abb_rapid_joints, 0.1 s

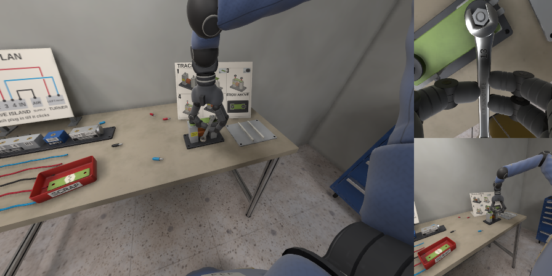R joints 140 32 -119 127 -68 35 -57, 567 -140 106, -3 -4 -100, -56 -83 5, 7, tips 0 -14 158, 15 14 159, -15 16 160. Torso joints 457. Base. Head -14 40. Camera 137 -27 433, 74 -18 -64, -24 -97 0
MoveAbsJ [140.4,32.4,-119.3,127.1,-68.1,34.8,-56.7], vmax, fine, tool0;
g_MoveTo 6.9;
Set_thumb [0.0,-14.4,157.8];
Set_index [15.2,14.3,159.5];
Set_middle [-15.2,15.9,160.4];
Set_torso [457.3];
Set_base [0.0,0.0,0.0];
Set_head [-14.1,39.9];

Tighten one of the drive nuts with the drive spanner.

MoveAbsJ [140.5,32.2,-119.1,127.2,-68.1,34.7,-57.5], vmax, fine, tool0;
g_MoveTo 0.0;
Set_thumb [0.0,1.1,147.8];
Set_index [15.2,-0.9,151.4];
Set_middle [-15.2,-3.3,149.4];
Set_base [0.1,0.0,0.0];
